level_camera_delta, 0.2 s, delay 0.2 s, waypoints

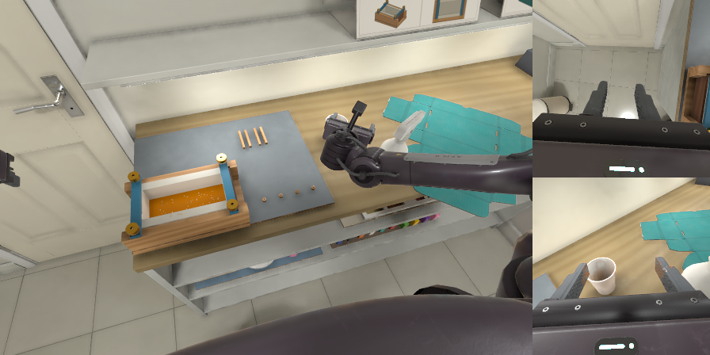R 246 506 560, 41 35 84, 90 0 -44, 96. L -503 395 277, -36 87 34, 92 26 29, 39. Base. Head -16 54. Camera 653, 0 81 59, 100 0 0

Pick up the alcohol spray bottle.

R498499499501500499501 L497501499500500500500
